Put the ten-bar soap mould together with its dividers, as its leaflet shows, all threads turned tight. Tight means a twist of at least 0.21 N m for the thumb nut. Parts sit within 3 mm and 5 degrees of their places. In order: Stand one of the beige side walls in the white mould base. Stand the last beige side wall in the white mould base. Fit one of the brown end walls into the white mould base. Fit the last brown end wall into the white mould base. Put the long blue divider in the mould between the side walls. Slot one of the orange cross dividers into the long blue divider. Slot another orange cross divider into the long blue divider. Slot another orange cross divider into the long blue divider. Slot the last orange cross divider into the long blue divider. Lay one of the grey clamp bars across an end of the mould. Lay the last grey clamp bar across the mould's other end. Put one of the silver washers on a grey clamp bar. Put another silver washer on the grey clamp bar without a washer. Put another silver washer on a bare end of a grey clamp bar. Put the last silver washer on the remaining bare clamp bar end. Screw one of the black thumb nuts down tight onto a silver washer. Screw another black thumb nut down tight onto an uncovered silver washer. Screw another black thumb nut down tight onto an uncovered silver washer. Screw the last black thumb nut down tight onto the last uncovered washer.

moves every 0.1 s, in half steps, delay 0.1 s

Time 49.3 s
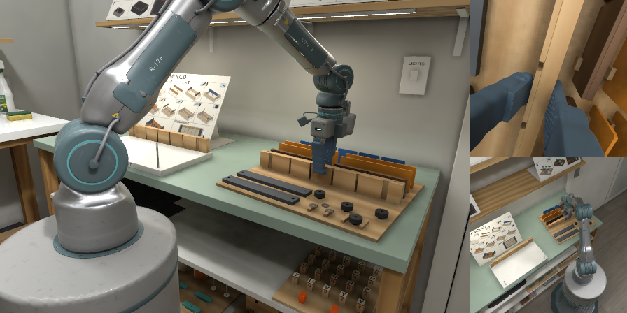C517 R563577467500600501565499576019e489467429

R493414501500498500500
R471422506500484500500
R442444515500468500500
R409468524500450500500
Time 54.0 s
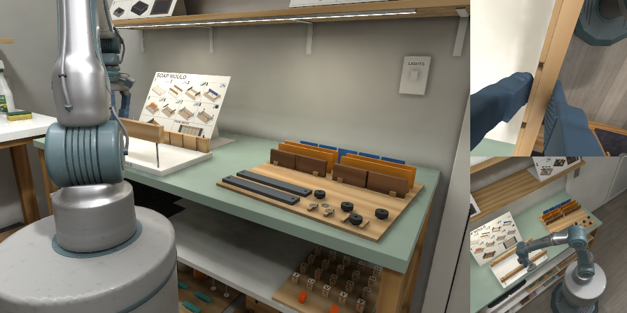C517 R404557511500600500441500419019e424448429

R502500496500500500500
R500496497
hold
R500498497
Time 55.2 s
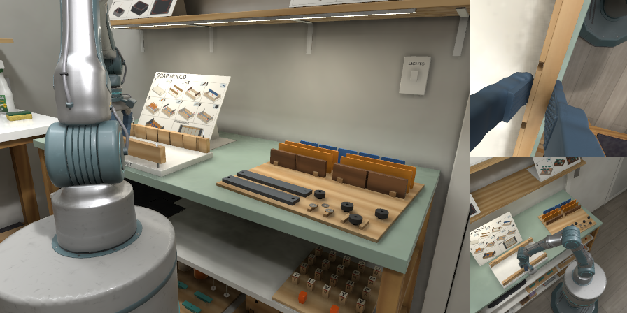C517 R404574511500600500442500419019e422451438

R500506497
hold
hold
R500498497500500500515
hold
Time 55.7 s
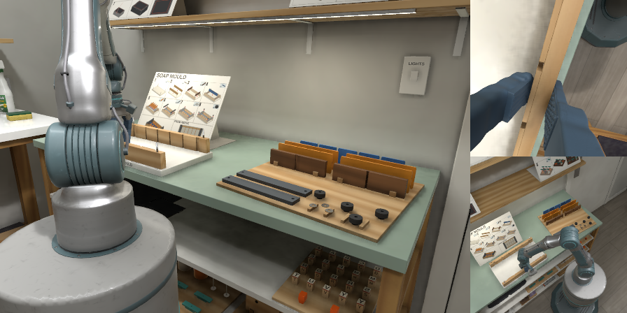C517 R404576511500600500442500419019e421451439

hold
hold
hold
hold
R502488496
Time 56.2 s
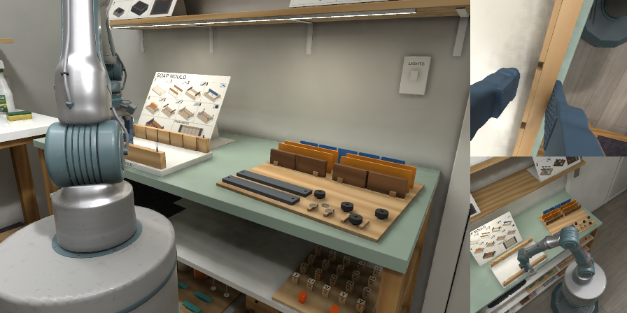C517 R404576511500600500442500419034e421451439

R497472492
R496450491
R498430494
R517426496500510500500
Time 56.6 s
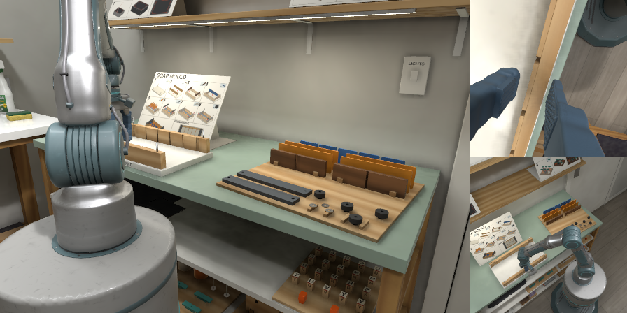C517 R403570510500600500442500419034e422450436

R546438492500528500500
R579460488500550500497
R608480485500568500500
R624494484500578500500
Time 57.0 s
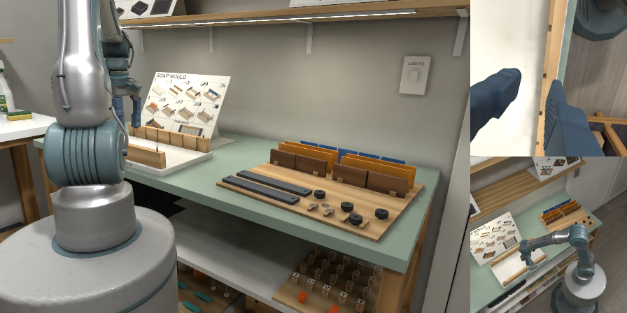C517 R417559508499600501420500440031e428447426

R630500482500582500500
R630500482498582499500
R630498482499582497500
R630498482500582498497
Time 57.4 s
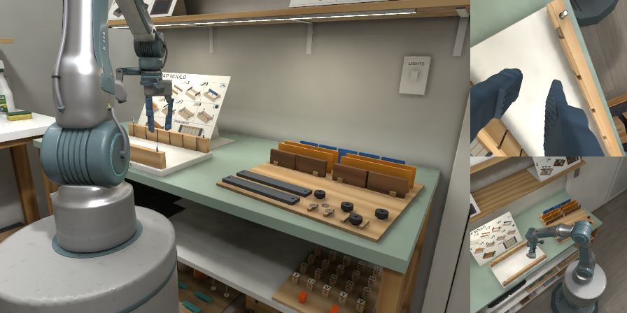C517 R443559505499600500400499494031e434446424

R631500482500582498500
R631500483500582496495
R630500484499582496500
R629500484499582496500
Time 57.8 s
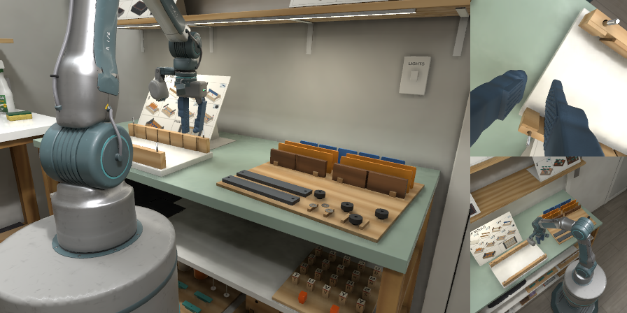C517 R466559503499600501410499543026e439446425

R631500483499582498500
R632500483499582498500
R630500483500582497500
R629500484500582497496
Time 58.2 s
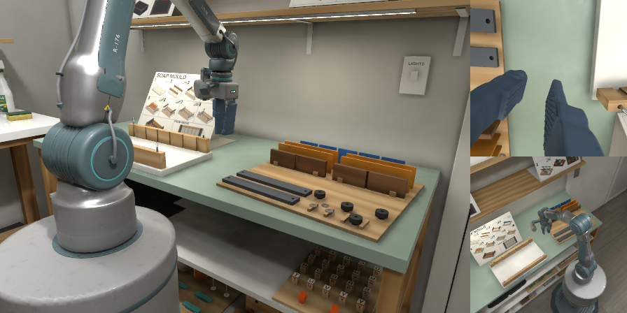C517 R496559499498600501455499589026e450449429

R630500483499582497500
R630500483499582496495
R629500483499582496500
R629500485498582496500
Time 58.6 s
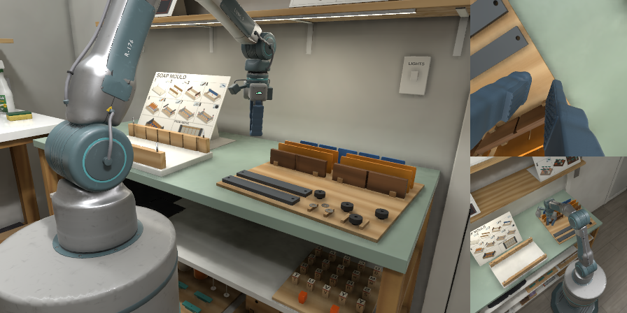C517 R522559496499600501511499599021e463454433

R629500484500582498500
R618512486499574498500
R597530487501562497500
R562542492500542496497
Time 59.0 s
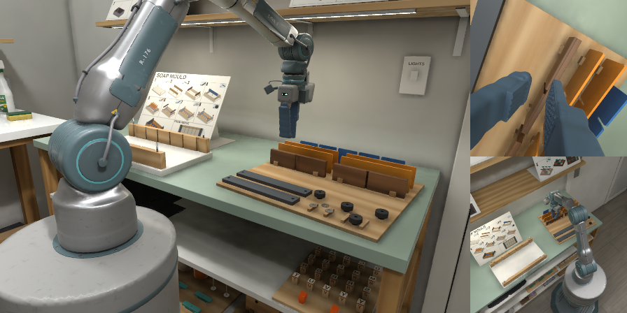C517 R544561493499600501555500584021e474460436

R526540496
R504528499
hold
R497502500
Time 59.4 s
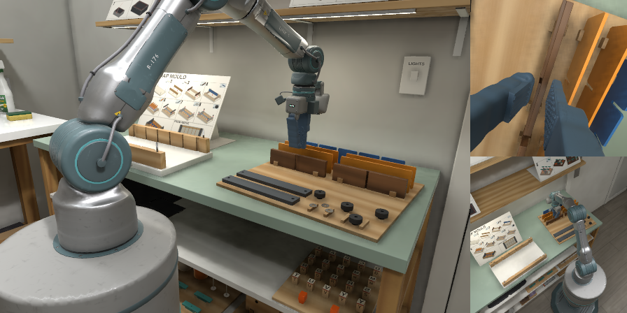C517 R550568493501600500565499576018e481465439

R497498500500500500500
hold
hold
hold
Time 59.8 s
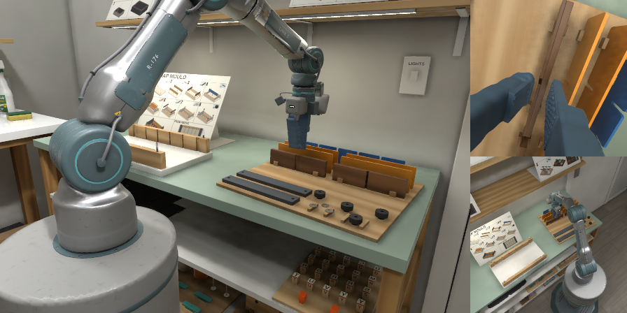C517 R550568493501600500565499576018e481465439

hold
hold
R494498500
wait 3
R497512500
R497528500
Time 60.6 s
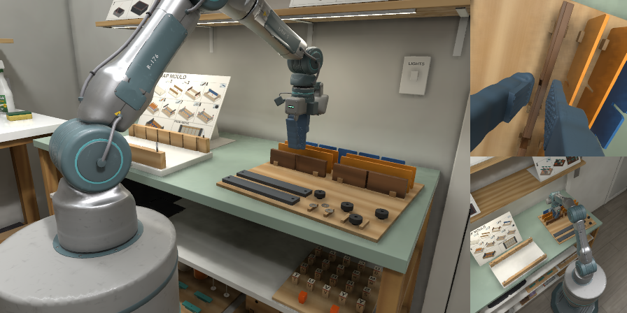C517 R550568493501600500565499576018e481465439

R497538500
R497536500
R497530500
R496522498500500500482
